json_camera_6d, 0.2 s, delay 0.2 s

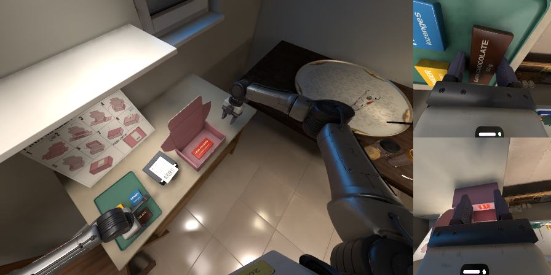R 117 -101 738, -20 66 73, 76 57 -30, 44. L -301 362 593, -1 48 87, 71 62 -34, 61. Base. Head -22 61. Camera 1490, 0 -48 -88
{"right": {"position": [0.117, -0.101, 0.738], "rotation": [0.612, -0.493, 0.618, 0.764, 0.569, -0.304], "gripper": 0.044}, "left": {"position": [-0.301, 0.362, 0.593], "rotation": [0.705, -0.618, 0.348, 0.709, 0.620, -0.336], "gripper": 0.061}, "base": [0.000, 0.000, 0.000], "head": [-0.383, 1.072]}

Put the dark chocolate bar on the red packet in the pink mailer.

{"right": {"position": [0.117, -0.101, 0.738], "rotation": [0.612, -0.493, 0.618, 0.764, 0.569, -0.304], "gripper": 0.044}, "left": {"position": [-0.301, 0.362, 0.593], "rotation": [0.704, -0.618, 0.349, 0.710, 0.619, -0.335], "gripper": 0.053}, "base": [0.000, 0.000, 0.000], "head": [-0.382, 1.072]}
